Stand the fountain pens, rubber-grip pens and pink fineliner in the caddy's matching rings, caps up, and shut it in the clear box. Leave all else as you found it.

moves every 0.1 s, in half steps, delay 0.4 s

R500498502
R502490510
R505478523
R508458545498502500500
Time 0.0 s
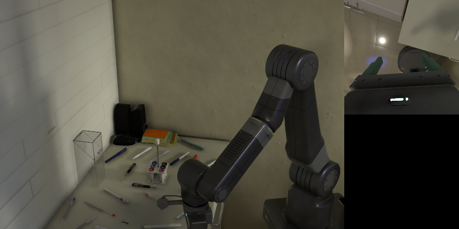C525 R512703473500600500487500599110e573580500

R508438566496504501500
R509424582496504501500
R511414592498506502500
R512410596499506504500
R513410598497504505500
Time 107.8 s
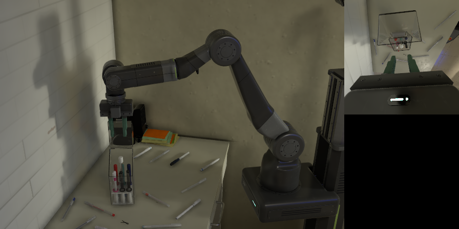C525 R449667577501600490600499502042e539588576

R500548586442500498500
R502558567451500498500
R503550542465500499500
R503534526477500499500
R504516509490500500500
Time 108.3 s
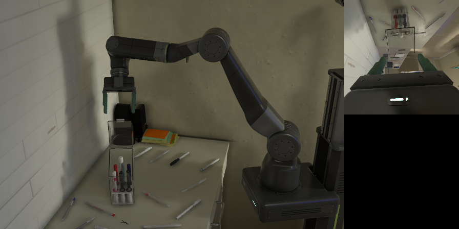C525 R448656597501576435600500502101e533594599

R503506503496500501500
hold
hold
R503510477
R503522456
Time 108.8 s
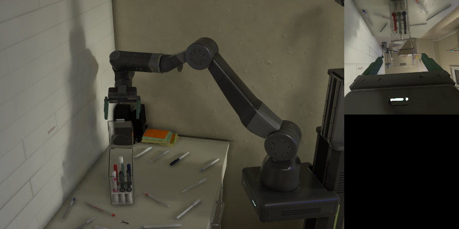C525 R448668608502554416600500502110e525605613

R502530442
R502530444
R503526454
R504518469
R504510483
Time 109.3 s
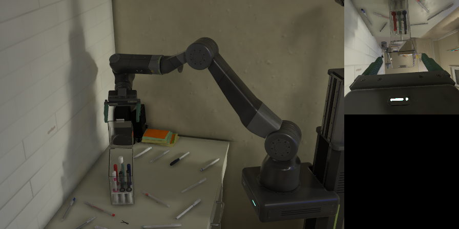C525 R449670604502553415600500503110e525605611

hold
hold
R502498498500500500471
hold
hold
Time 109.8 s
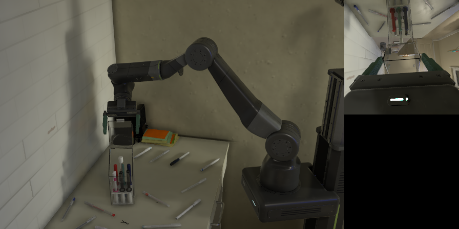C525 R449676594502553415600500503110e524604607

R502498500
hold
hold
hold
hold
R502496491516502501490
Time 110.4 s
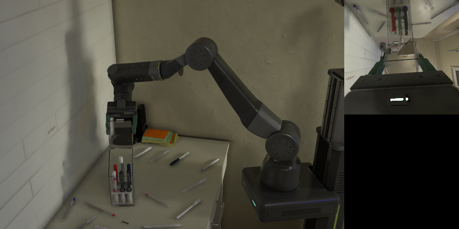C525 R449676594502553415600500503088e524604607

R503492485533502501500
R503490477545500501500
R503490475549500502500
R502494473551500501500
R502496473551500501500
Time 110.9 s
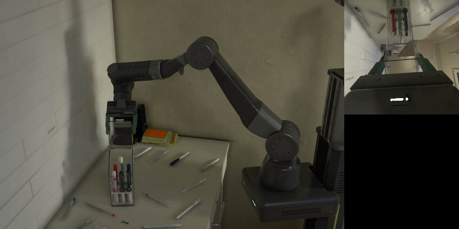C525 R449676593502560420600500502088e525602606

R503498475551500501500
R503500475553500501500
R503504475553500501500
R504506472551500501500
R505508474551500499500
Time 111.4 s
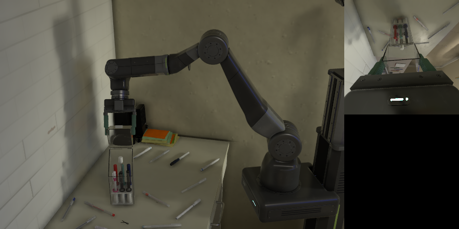C525 R449675587501589455600500502088e533593590

R503510475549500500500
R503514477549498500500
R504516479549498500500
R504520483551500499500
R503520485551500501500
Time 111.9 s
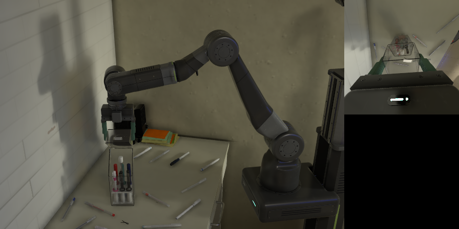C525 R449676581500600502600500502088e537589575

R503520485549500502500
R503522487549500502500
R504524491549502500500
R503526493549502500500
R503526495549500500500
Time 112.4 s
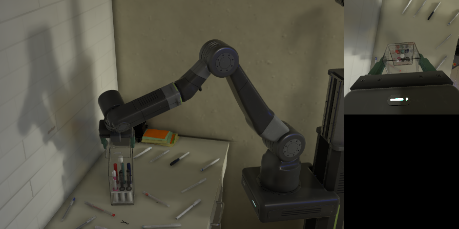C525 R449681576498587549600500503088e534593561

R503526497547500500500
R504524501545502501500
R503522503543502501500
R503518503533500501500
R505514505523500501500
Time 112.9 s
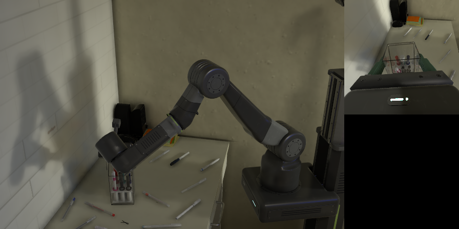C525 R449687573498555584600500503088e525605548

R505514505515502501500
R503514503508502500500
R503510503504502501500
hold
hold
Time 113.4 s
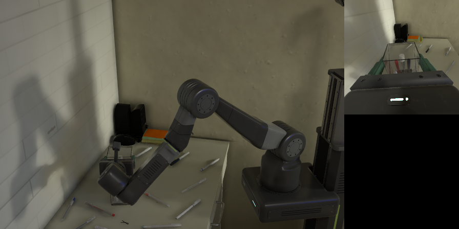C525 R449691574497525597600500503088e517619541

R503506503498502500512
hold
hold
hold
hold
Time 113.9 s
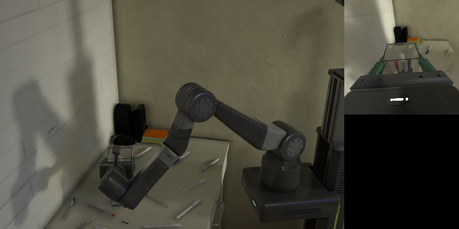C525 R449692573497521598600500503088e516621540

R503498503500500500500
R501504506488500501500
R500512510467500499500
R502518512449500499500
R502524512438500499500
